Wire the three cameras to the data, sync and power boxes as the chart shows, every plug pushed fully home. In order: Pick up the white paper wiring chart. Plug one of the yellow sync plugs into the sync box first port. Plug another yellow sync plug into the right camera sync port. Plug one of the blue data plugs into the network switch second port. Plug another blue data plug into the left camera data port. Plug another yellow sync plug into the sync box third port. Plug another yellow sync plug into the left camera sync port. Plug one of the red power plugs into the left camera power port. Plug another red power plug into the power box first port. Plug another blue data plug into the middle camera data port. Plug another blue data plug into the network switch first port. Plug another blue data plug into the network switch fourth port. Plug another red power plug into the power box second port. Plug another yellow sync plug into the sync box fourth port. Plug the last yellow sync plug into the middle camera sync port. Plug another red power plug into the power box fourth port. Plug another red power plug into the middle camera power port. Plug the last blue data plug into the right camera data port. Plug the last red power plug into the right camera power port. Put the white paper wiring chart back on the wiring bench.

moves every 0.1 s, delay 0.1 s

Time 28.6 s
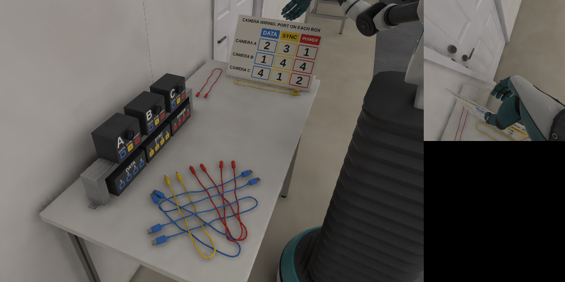C538 R590599638420557480520556580042t515519624i521575625m504575625r488575622l473578610e657583553

R504497497
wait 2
Ri500501500
Rt500495501i499506501m500494497r500498499
Rt500485502i498517502m500481485r500483491l501490498
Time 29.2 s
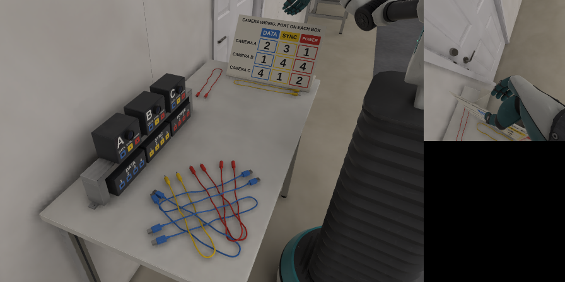C538 R590598639420557480521556580042t515519624i521576626m504575625r488575622l473578610e656583553

Rt500476500i496522500m501471466r501470473l505472487
Rt500475498i495523497m502476460r502468457l507462465
Rm502489467r502483457l505473458
Rm501497486r501495473l501491466
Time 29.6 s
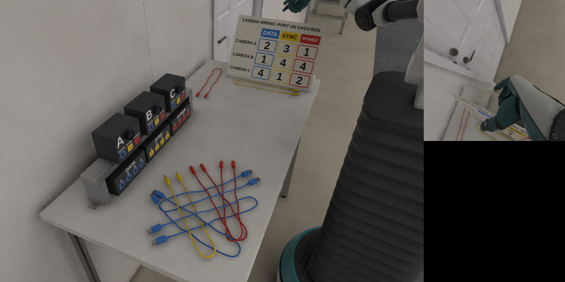C538 R590598639420557481521556580069t515490624i516604624m506544582r490539578l479538577e656583553

Rm500499494l500500486
Rm500500497r500501496l501500496
Rl501500498
hold
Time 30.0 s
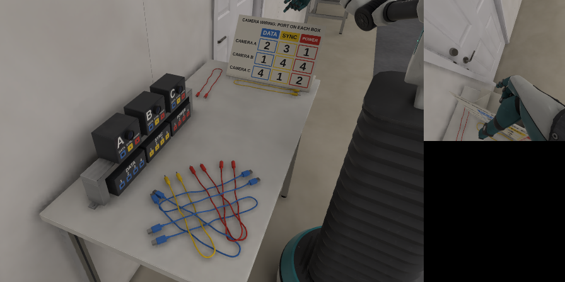C538 R590598639420557480521556580072t515488623i515605624m506543575r490540566l479538562e656583553

hold
Rl500500499
R505499496501500500500t500510502i500490502
R512502496503500497500t500516502i500483502
R520506496505500493500t500515501i500484501
R529510496508500489500t500510500i500489500
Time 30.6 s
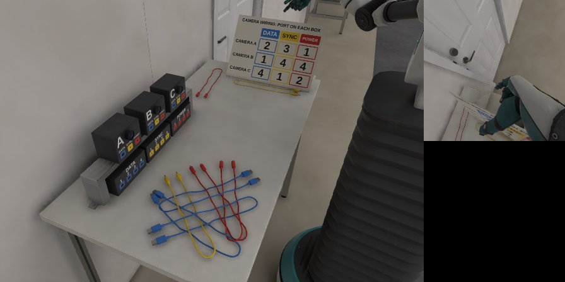C538 R593600638423562482523552582050t515502625i515590626m506543575r490540566l479538560e659584553

R534511495510500487500t500508499i500490499
R538512495511499486500t500511500i500489500
R540512496511499486500t500511500i500488500
R540513496511499485500t500511500i500488500
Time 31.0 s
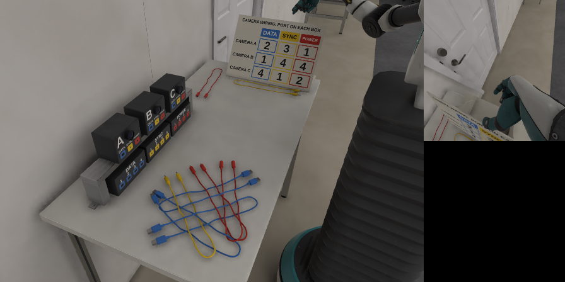C538 R607605638437577491530535589031t515514625i515577625m506543575r490540566l479538560e670591551

R540512495511498484500t500509500i500489500
R540511494511498484500t500509500i500495500
R541511494510498484500t500505500i500498500
R542511493510499484500t501509498i501489498m500500499r500500499l500501499
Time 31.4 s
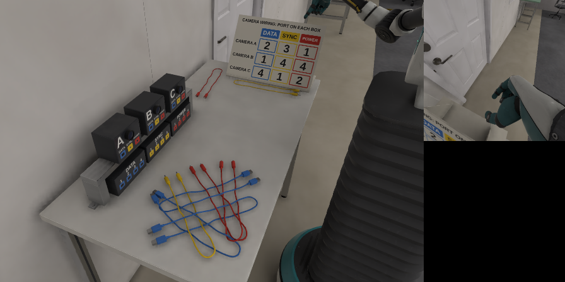C538 R620610637453589500532517593017t515524625i515568625m506543574r490540566l479538560e684594549

R542510491509499483500t500504500i500498500m500501500r500500501
R543510488508500483500t500512497i501489497m500500499r500500499
R543511485506502482500t499499501i499504501m500500501r500500501
R543512480504506483500
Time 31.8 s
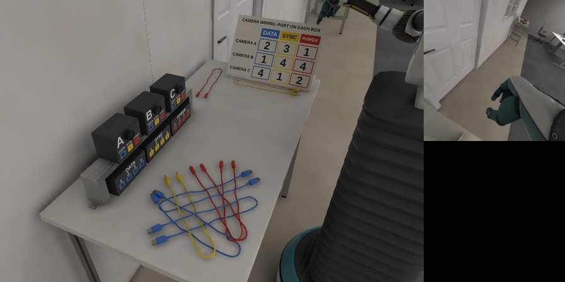C538 R635615635475596510533499594004t515533623i516559624m506544574r490540566l479539559e699591547

R542512474502510484500t500495501
R538511470500513487500
R533511470499514491500
R528510471499514493500m500500499
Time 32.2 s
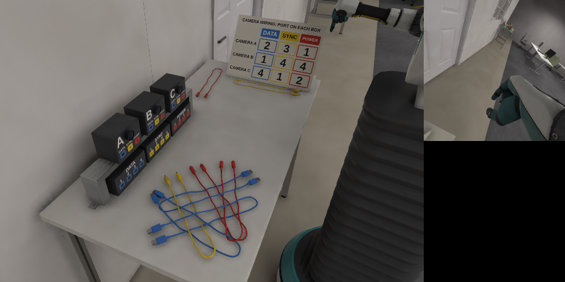C538 R649621626497599514544489589011t515529624i515565626m506544575r490540566l479539559e708589545

R525508474500513495500
R517504482500508497500
hold
hold
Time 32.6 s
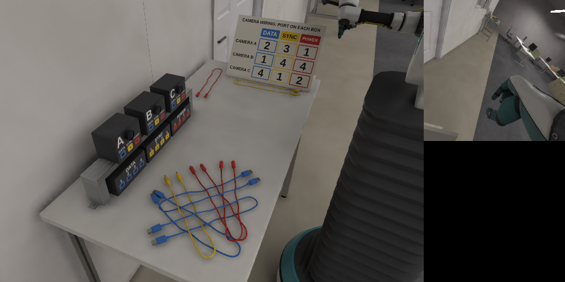C538 R655624618505599513555486583011t515529624i515565626m506544574r490540566l479539559e710590543

hold
B500501500
B501507500
B503520499
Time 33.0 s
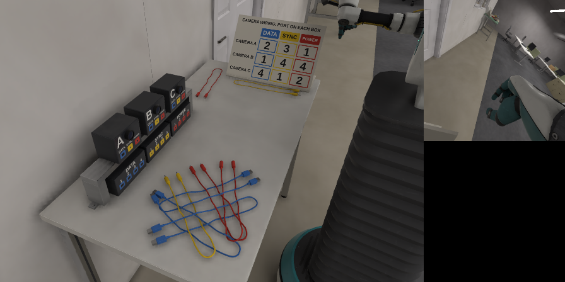C538 R655624618506599513555486583011t515529624i515565626m506544574r490540566l479539559e709590543

B506534499
B508546499
B509555499
R505497496 B510562498
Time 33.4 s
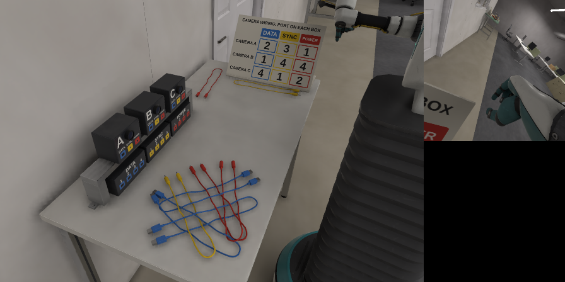C538 R646624606505599512555487583011t515529624i515565626m506544574r490540566l479539559e697591529

B510563498
B510558499
B509552499
B507542499
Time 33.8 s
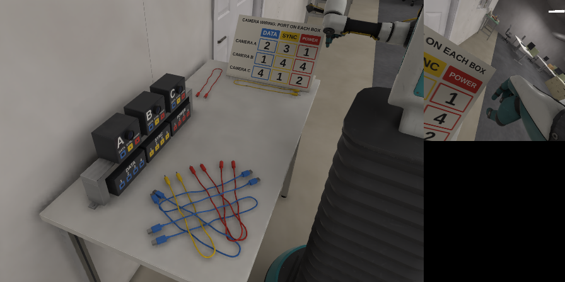C538 R627624584506599513555486582011t515529624i515565626m506544574r490540566l479539559e681591510

B505530499
R509498498500500501500 B502515500
hold
R511499500
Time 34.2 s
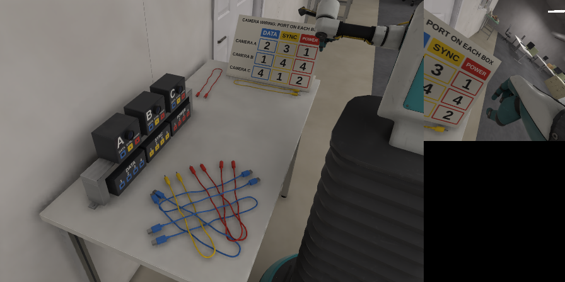C538 R622624578506599512555487582011t515529624i515565626m506544574r490540566l479539559e676590504

hold
hold
hold
hold
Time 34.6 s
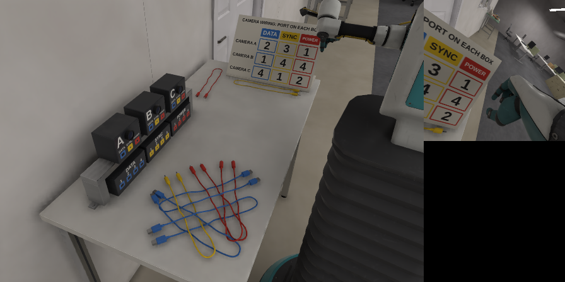C538 R623624580505599512555487582011t515529624i515565626m506544574r490540566l479539559e676590504

hold
hold
hold
hold
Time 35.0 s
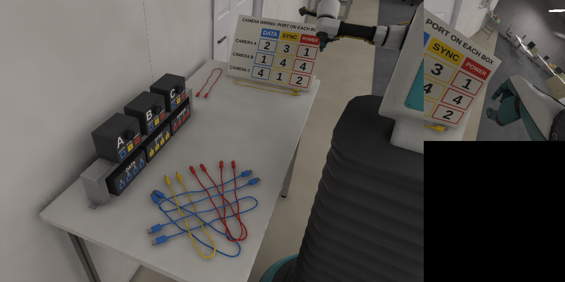C538 R623624579505599512555487582011t515529624i515565626m506544574r490540566l479539559e676590504

R504506494504499502500
R500514489509497504500
R498523485512494507500
R497526485513492510500
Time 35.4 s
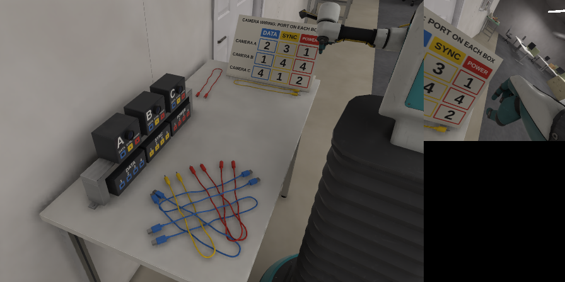C538 R621629577502598519554483583011t515529624i515565626m506544574r490540566l479539559e680592501

R497528485512491513500
R496529484510491515500
R495528484506489517500
R494527485502488517500
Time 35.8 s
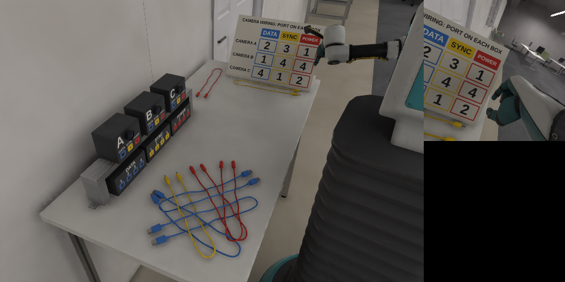C538 R616641573482593532547479586011t515529624i515565626m506544574r490540566l479539559e689591495

R494525487497488515500
R494524489492489513500
R493524493490490510500
R492523497492492507500
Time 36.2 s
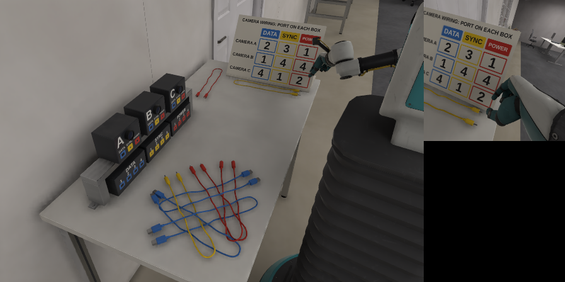C538 R611652568460589522535493593011t515528624i515565626m506544574r490540566l479539559e692590492

R490522500495496504500
R490520500
R493512499
hold
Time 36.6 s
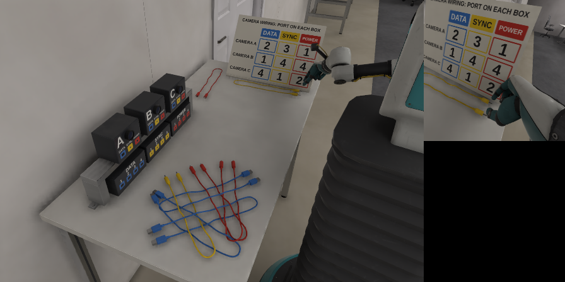C538 R606661568454588514530501595011t515528624i515565626m506544574r490540566l479539559e686605485

R503498499501500500500
R504498499
hold
hold
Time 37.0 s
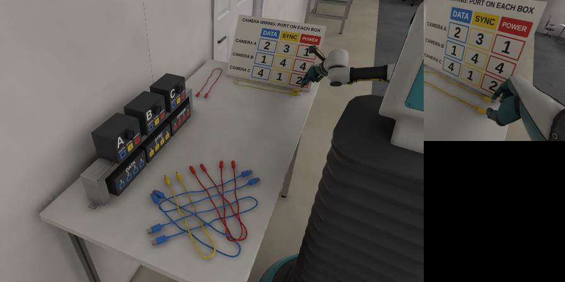C538 R606662568454588514530500595011t515528624i515565626m506544574r490540566l479539559e686605485

hold
R494510500500505500500t500501500i500499500
R486521502500509500500
R482526500500508500500
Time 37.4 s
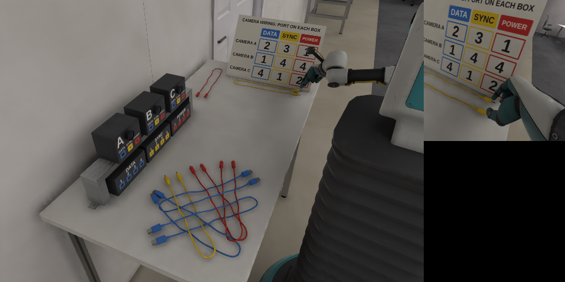C538 R602667569455588517537501593010t515529624i515564626m506544574r490540566l479539559e679613482

R486521500
R494514499
R500507499
R503503499
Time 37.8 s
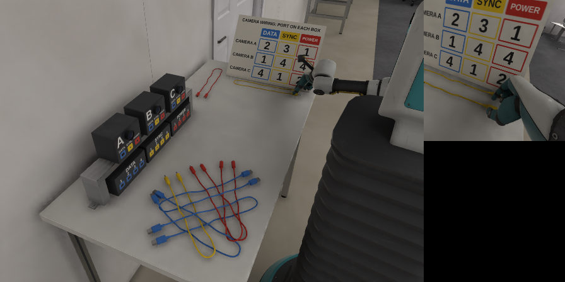C538 R599673569456588518538500593010t515529624i515564626m506544574r490540566l479539559e670620478

hold
hold
hold
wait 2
R502498498
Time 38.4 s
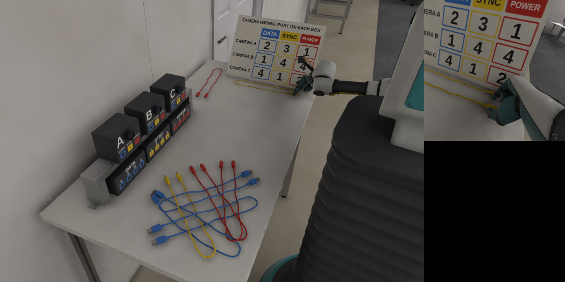C538 R599673570456588518538500592010t515529624i515564626m506544574r490540566l479539559e669620478

hold
hold
R502499499
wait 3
R502500499
R502502498
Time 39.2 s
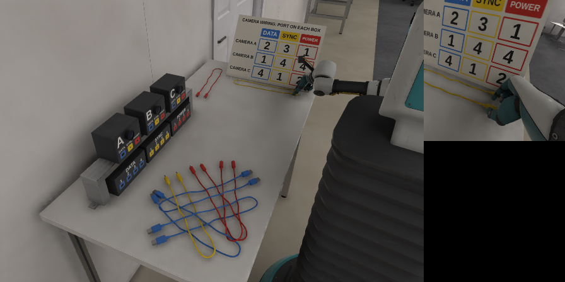C538 R599673570456588518538500592010t515529624i515564626m506544574r490540566l479539559e670620478

R501503498
R501503498
R501503499
R502503499
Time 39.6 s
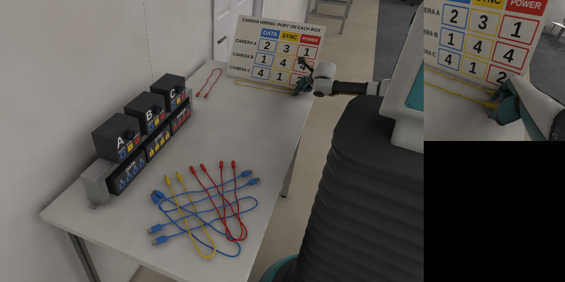C538 R599674570456588518538500592010t515529624i515564626m506544574r490540566l479539559e669621477

R501499498
hold
hold
hold
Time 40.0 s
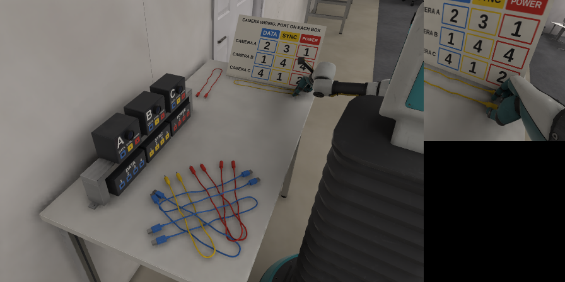C538 R599674569456588518538500592009t515530624i515564626m506544574r490540566l479539559e669621477

Ri500501500
hold
hold
R502499499t499500501
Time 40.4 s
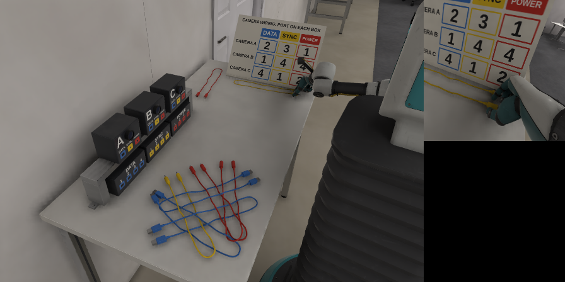C538 R599674569456588518538500592010t515530624i515564625m506544574r490540566l479539559e669621477

hold
hold
hold
Rt499499500
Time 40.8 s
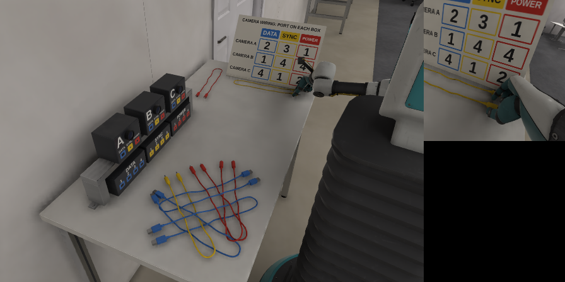C538 R599674570456588518538500592010t515530625i515564625m506544574r490540566l479539559e669621477

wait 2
Rt499506500i500495500
hold
Rt500507499i501494500
Rt500507499i501494500
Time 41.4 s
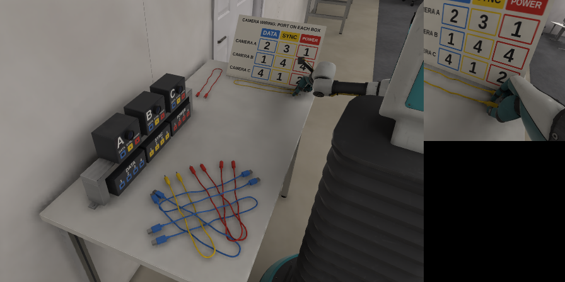C538 R599674569456588518538500592003t516534625i516560626m506544574r490540566l479539559e669621477

Ri501494500
Rt500507498i501493498r500500499
Rt501515495i502486494m500500497r500500497l500500498
Rt501521491i503480490
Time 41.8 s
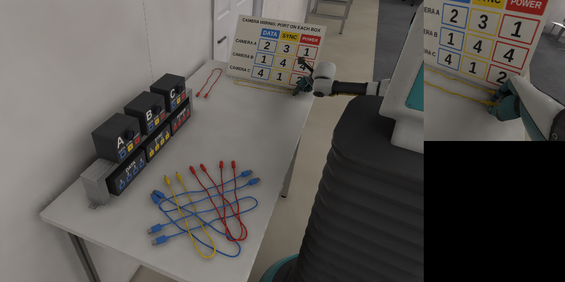C538 R599674570456588518538500592000t516536625i516557626m506544572r490540565l479539558e669621477

R502499498t501519493i503483493m500500497r500500497l501500497
Rt501517494i503485494m500500497r500500497
Rt501510497i502491497m500500497r500500497l501501498
Rt500509497i501492497m500500497r500500497l500500498
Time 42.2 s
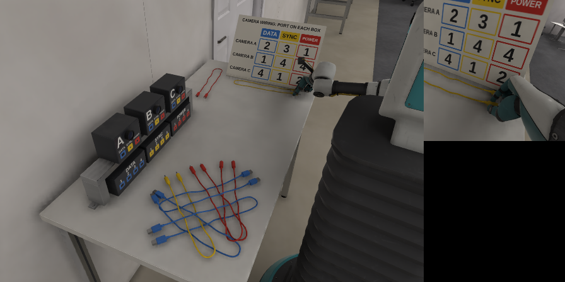C538 R599674569456588518538500592000t516536625i517557625m506544569r490540562l479540556e669621477

Rm500500497r500500497l500500498
Rm500500497l500500498
Rt501509497m500500497r500501497l500501498
hold
R500498496m500501497l500501498
